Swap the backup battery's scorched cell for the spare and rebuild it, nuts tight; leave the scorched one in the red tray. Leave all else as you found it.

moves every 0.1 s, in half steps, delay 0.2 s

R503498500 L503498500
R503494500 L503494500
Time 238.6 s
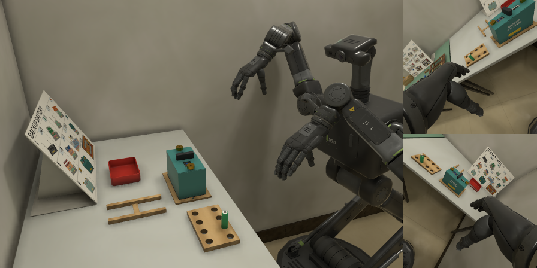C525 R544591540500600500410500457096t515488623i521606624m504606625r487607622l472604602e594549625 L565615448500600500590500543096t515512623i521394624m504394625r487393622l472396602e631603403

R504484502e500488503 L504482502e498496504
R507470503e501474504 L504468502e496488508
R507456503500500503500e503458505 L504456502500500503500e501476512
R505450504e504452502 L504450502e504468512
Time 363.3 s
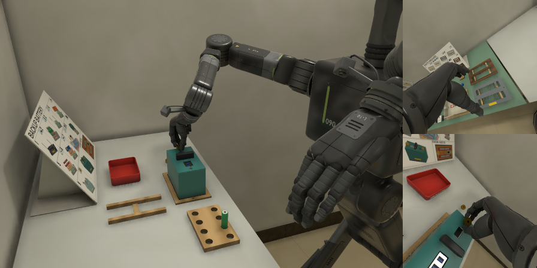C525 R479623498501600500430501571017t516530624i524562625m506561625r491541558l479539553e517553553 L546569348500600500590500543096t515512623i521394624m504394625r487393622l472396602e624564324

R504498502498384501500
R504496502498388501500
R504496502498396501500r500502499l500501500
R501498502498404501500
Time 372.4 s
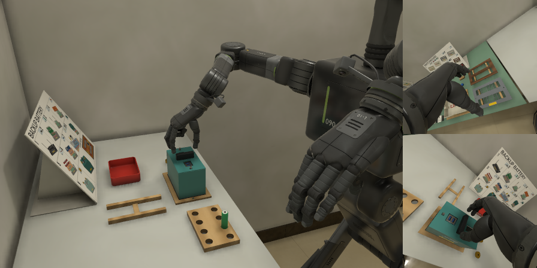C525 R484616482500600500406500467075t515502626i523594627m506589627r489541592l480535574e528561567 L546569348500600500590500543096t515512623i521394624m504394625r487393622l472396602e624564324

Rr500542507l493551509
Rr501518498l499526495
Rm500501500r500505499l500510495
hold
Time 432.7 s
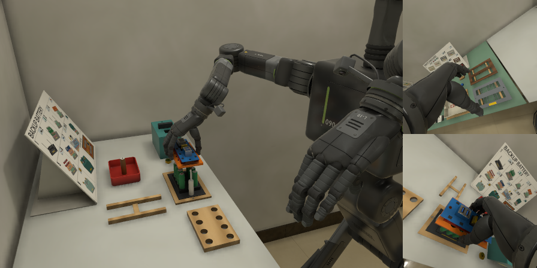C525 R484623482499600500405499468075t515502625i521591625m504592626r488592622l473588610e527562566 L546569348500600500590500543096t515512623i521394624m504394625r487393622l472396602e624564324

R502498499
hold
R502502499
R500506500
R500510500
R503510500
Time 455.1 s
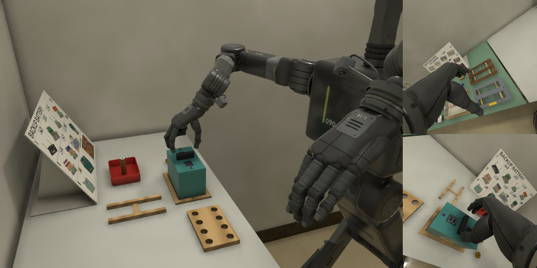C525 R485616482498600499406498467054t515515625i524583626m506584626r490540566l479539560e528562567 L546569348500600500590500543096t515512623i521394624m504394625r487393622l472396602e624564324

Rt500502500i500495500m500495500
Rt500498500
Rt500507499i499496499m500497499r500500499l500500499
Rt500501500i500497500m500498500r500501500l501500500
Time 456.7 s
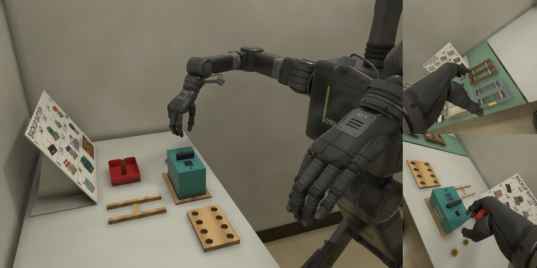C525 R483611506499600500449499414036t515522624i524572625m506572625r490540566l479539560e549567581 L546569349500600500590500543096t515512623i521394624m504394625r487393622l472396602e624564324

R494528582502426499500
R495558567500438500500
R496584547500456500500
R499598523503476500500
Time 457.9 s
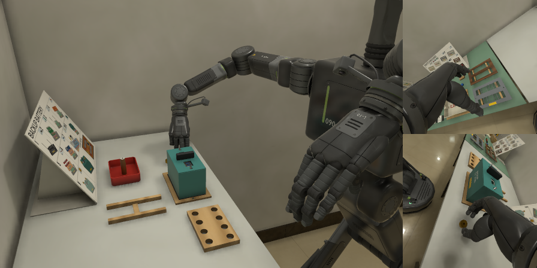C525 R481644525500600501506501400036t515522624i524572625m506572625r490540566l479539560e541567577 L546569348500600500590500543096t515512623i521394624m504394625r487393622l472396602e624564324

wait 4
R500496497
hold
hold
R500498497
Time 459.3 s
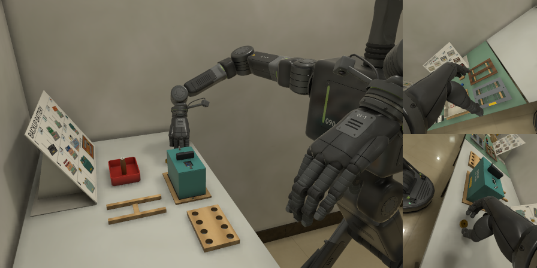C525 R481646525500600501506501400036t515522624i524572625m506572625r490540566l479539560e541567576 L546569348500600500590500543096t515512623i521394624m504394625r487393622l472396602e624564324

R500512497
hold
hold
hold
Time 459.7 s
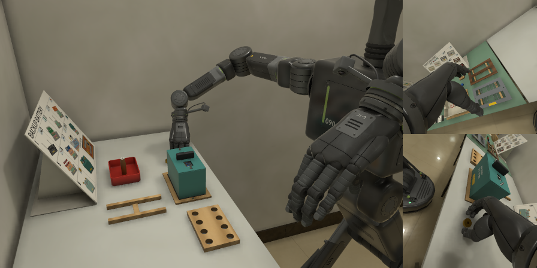C525 R481650525500600501506501400036t515522624i524572625m506572625r490540566l479539560e540568576 L546569348500600500590500543096t515512623i521394624m504394625r487393622l472396602e624564324

hold
Rt500505500i500495500m500496500
hold
Rt500505500i500495500m500496500
Rt500504500i500495500m500496500
Rt500504500i500495500m500496500
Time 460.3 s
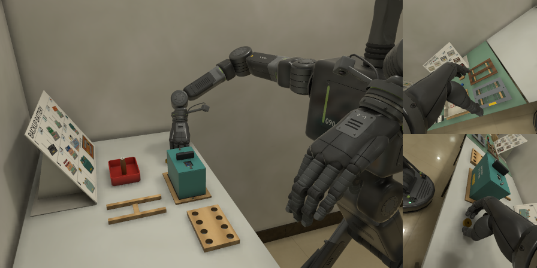C525 R481650525500600501506501400027t515526624i524567625m506568625r490540566l479539560e540568576 L546569348500600500590500543096t515512623i521394624m504394625r487393622l472396602e624564324

Rt499504500i500495500m500496500
Rt499504500i500495500m500496500
Rt500501500i500499500m500501500
Rt501506498i499497499m500498499r500500499l500500499
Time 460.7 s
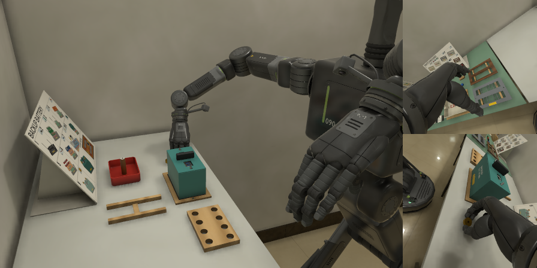C525 R481650525500600501506501400019t515529625i524562626m506564625r490540566l479539560e540568576 L546569348500600500590500543096t515512623i521394624m504394625r487393622l472396602e624564324

Rt501513496i499495498m500495498r500500497l500500497
Rt502516495i499493497m500493497
Rr500500497l501500497
R502488499t501514496i498492498m499492498r500500497l501500497
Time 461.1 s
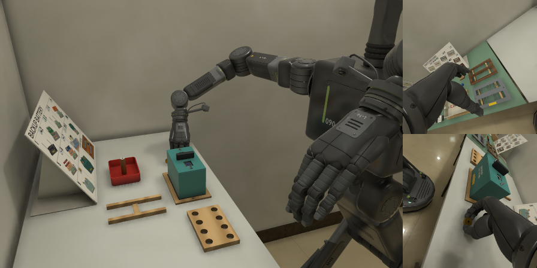C525 R481650525500600501506501400017t515531624i524562625m506564625r490540564l479539557e540568576 L546569348500600500590500543096t515512623i521394624m504394625r487393622l472396602e624564324

R502466499r500500497
R500438500r500500497l500500498
R502412499m500493497r500500497l500500498
R502394499
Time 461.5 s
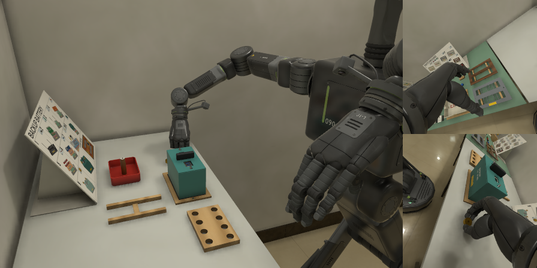C525 R481644525500600500506500400016t515531624i523562626m505563625r490540560l479539554e542567577 L546569348500600500590500543096t515512623i521394624m504394625r487393622l472396602e624564324

R502386499r500501498l500501498
R500386493499496498500
R503388481499488498500
R506412452500470500500r499501499l500501499
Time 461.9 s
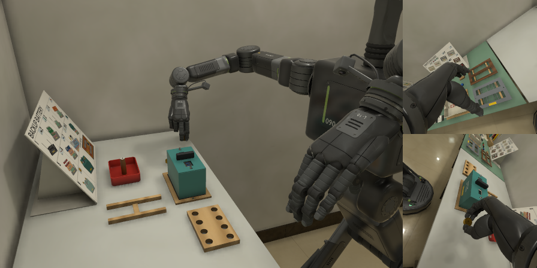C525 R482622525500600500507500400016t515531624i523562626m505563625r491540558l479540552e546566579 L546569348500600500590500543096t515512623i521394624m504394625r487393622l472396602e624564324

R510450417500448500500
R514482390500432500500
R515496382502426499500r500502499l500501499e408482430 Le499500498
R517498381502426499500
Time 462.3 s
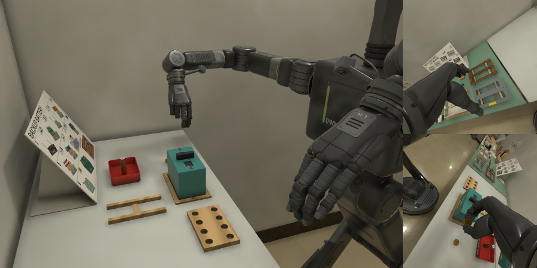C525 R484609511499600500538500408016t515531624i523562626m505563625r490541557l478541551e535564573 L546569349500600500590500543096t515512623i521394624m504394625r487393622l472396602e624564324

R518496385500428500500
R520498386499426498500
R519498387499428498500e421490390
R517500398500436500500e434490392
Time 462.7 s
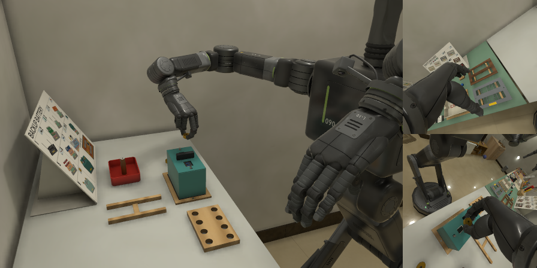C525 R487609487500600500580500440016t515531624i523562626m505563625r490543556l478542551e516562554 L546569348500600500590500543096t515512623i521394624m504394625r487393622l472396602e624564324

R514502412498444501500e451494402
R511510436498458501500e466500424
R508516465500476500500
R505518489
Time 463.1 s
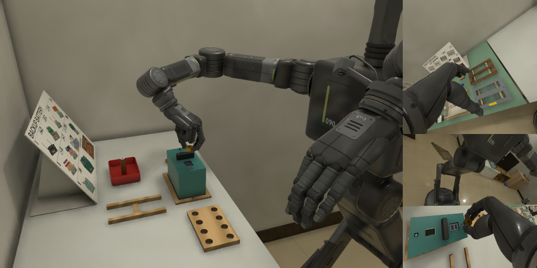C525 R490611468500600500597500476016t515531624i523562626m505563625r490543556l478542550e506560534 L546569348500600500590500543096t515512623i521394624m504394625r487393622l472396602e624564324

hold
R501502502498500501500
hold
hold
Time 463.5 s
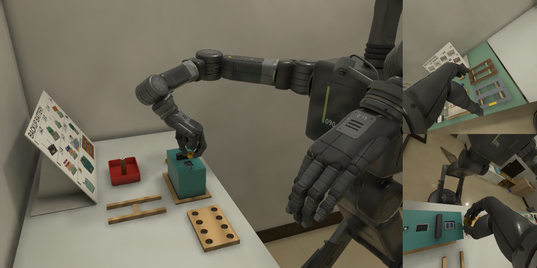C525 R490613466500600500598500480016t515531624i523562626m505563625r490543556l478542550e505561532 L546569348500600500590500543096t515512623i521394624m504394625r487393622l472396602e624564324

Rt500514496i499492497
hold
hold
hold
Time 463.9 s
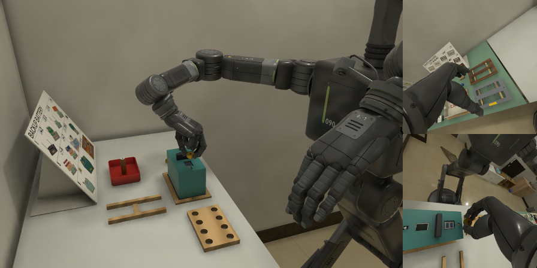C525 R490613466500600500598500480016t515531624i523561625m505563625r490543556l478542550e505561531 L546569348500600500590500543096t515512623i521394624m504394625r487393622l472396602e624564324

hold
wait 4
R503498505
hold
hold
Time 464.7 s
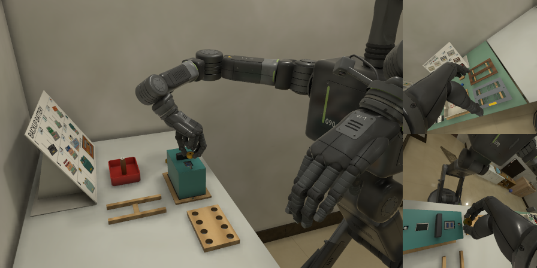C525 R490613466500600500598500480016t515531624i524561625m506563625r490543556l478542550e505561532 L546569348500600500590500543096t515512623i521394624m504394625r487393622l472396602e624564324

hold
R502514503
R503530508
R503534508
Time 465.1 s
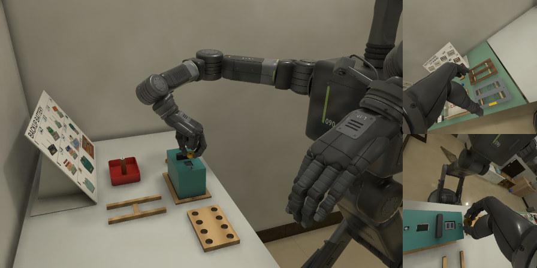C525 R490614467500600500598500480016t515531624i524561625m506563625r490543556l478542550e505562532 L546569348500600500590500543096t515512623i521394624m504394625r487393622l472396602e624564324

R501528504
R501514502
hold
hold
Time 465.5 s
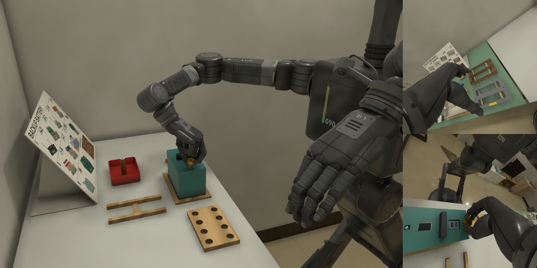C525 R490620467500600500598500480016t515531624i524561625m506563625r490543556l478542550e505564532 L546569348500600500590500543096t515512623i521394624m504394625r487393622l472396602e624564324

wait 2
R501500502
R501504502
R503506500
R503506500
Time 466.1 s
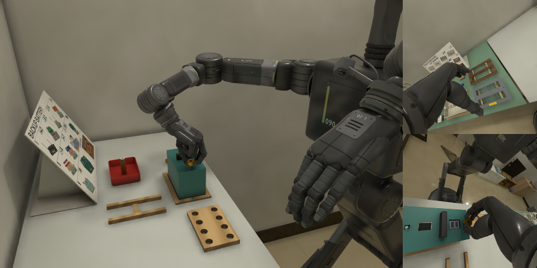C525 R490620467500600500598500480016t515531624i524561625m506563625r490543556l478542550e505565533 L546569348500600500590500543096t515512623i521394624m504394625r487393622l472396602e624564324

R503504500
R501504502
R501506502
hold
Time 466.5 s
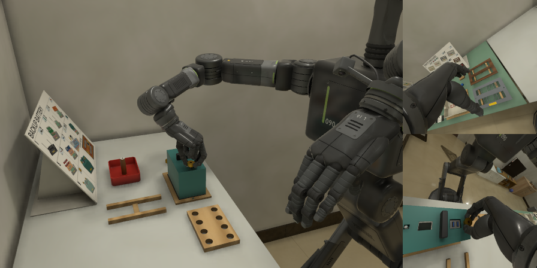C525 R490622467500600500598500480016t515531624i524561625m506563625r490543556l478542550e505565532 L546569348500600500590500543096t515512623i521394624m504394625r487393622l472396602e624564324

hold
hold
hold
hold
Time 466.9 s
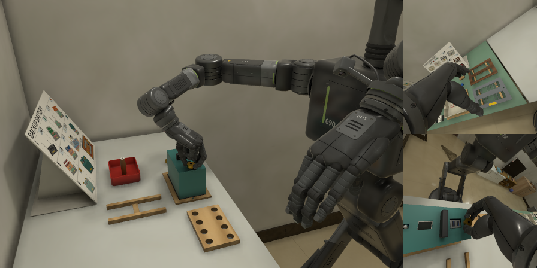C525 R490623467500600500598500480016t514531624i523560625m505563625r490543556l478542550e505566532 L546569348500600500590500543096t515512623i521394624m504394625r487393622l472396602e624564324

R502502503
R502504503t503515496i499494499
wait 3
R502504503
R502506503
R502510503
hold
hold
R501498502
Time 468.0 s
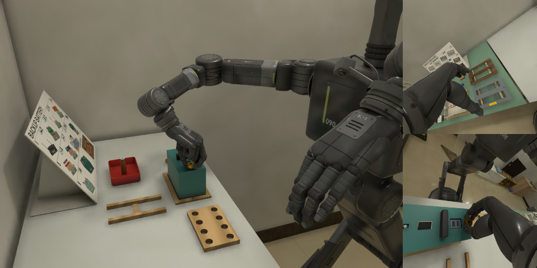C525 R490623467500600499598500480016t514531624i524560625m505563624r490543556l478542550e505566532 L546569348500600500590500543096t515512623i521394624m504394625r487393622l472396602e624564324

hold
hold
hold
hold
hold
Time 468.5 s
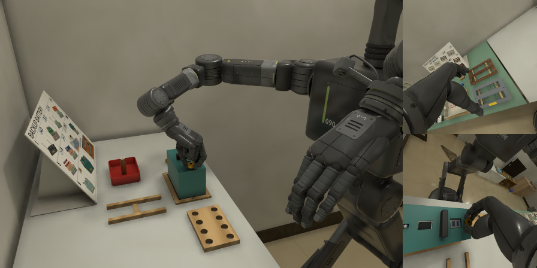C525 R490623467500600500598500480016t514531624i524560626m505563625r490543556l478542550e505566532 L546569348500600500590500543096t515512623i521394624m504394625r487393622l472396602e624564324

R502500503502516499500
R502500503502536499500
R503500505500560500500
R503502505500580500500e530498567
R505502504500600500500
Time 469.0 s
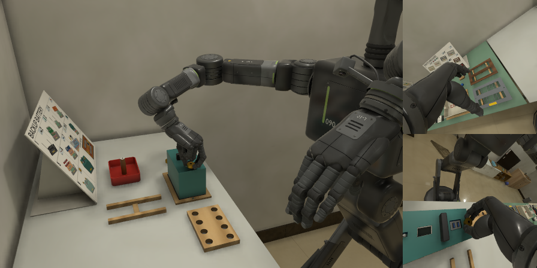C525 R490623467500600500591500459016t514531624i524560626m505563625r490543556l478542550e507566537 L546569348500600500590500543096t515512623i521394624m504394625r487393622l472396602e624564324

R505500504500612500500
R506500505500612500500
R505502504500608500500t505514496i498493497m501492497e552490571
R505502504500600500500
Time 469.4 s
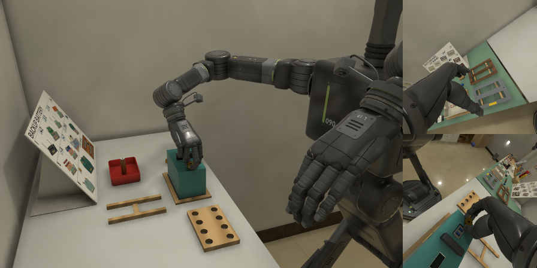C525 R491623467500600501540501408016t513532624i524560626m505564625r490543556l478542550e516566554 L546569348500600500590500543096t515512623i521394624m504394625r487393622l472396602e624564324

R505502504498590501500
R505502504500580500500
R507502503500578500500
R507502503500580500500
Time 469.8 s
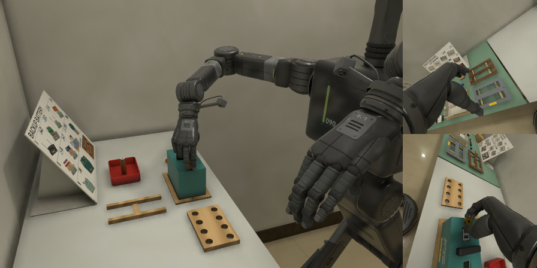C525 R491623467500600500477500403016t514532624i524562625m506565625r490543556l478542550e523564562 L546569348500600500590500543096t515512623i521394624m504394625r487393622l472396602e624564324

R507502503500580500500
R507502503502584499500
R506502501503590500500
R504502499503598500500e449496441
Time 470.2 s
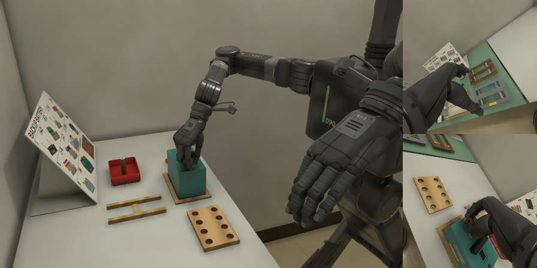C525 R491623467501600500428500430016t515533624i524562625m506565625r490543556l478542550e523564562 L546569348500600500590500543096t515512623i521394624m504394625r487393622l472396602e624564324

R503502500501608502500
R503502500502614499500
R504502499502618499500
R504502499502618499500e447498379
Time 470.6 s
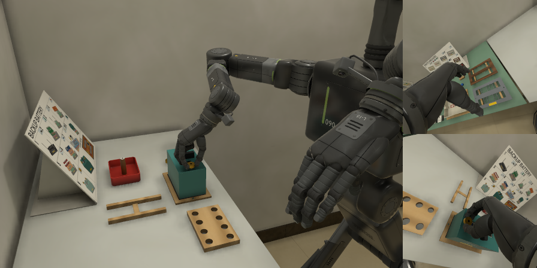C525 R491623467500600499400500496016t517533624i524563625m507565625r490543556l478542550e512564547 L546569348500600500590500543096t515512623i521394624m504394625r487393622l472396602e624564324

R504502499504618499500t501512496i498490496e456464382
R504502499504618499500e472438390
R503500500504618499500e484430404
R503500500502604499500e495434423
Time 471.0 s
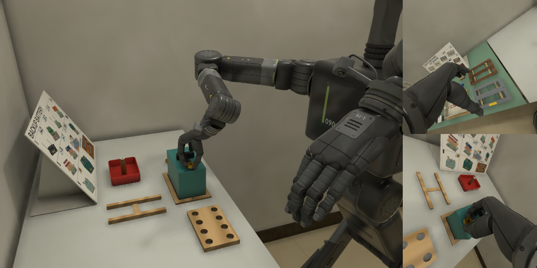C525 R490623466500600499430501571016t517532624i524563625m507564625r490543556l478542550e503559524 L546569348500600500590500543096t515512623i521394624m504394625r487393622l472396602e624564324

R503500500502570499500e500456451
R504500502500536500500e502476474
R504500502500522500500
R504498502500520500500t499512496i498491498e501488484
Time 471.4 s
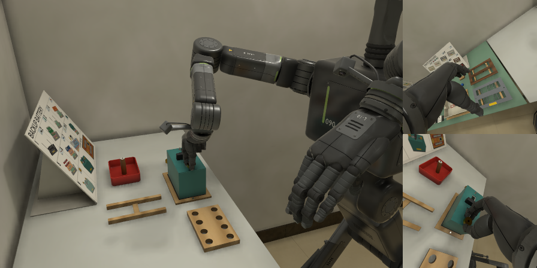C525 R490623466500600500475500597016t517532624i524562625m507564625r490543556l478542550e503549514 L546569348500600500590500543096t515512623i521394624m504394625r487393622l472396602e624564324

R504500499500518497500e504472475
R509504496501516494500e520420445
R504500499499518498500e536390429
R503498500498522501500e530422445
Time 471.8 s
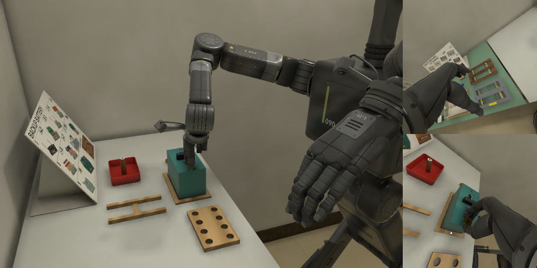C525 R490623466501600501488500599016t517532624i524563625m507563625r490543556l478542550e504541508 L546569348500600500590500543096t515512623i521394624m504394625r487393622l472396602e624564324

R504500502500526500500e522454455
R501500502502530499500e522464451
R501498502499528498500e519472457
hold
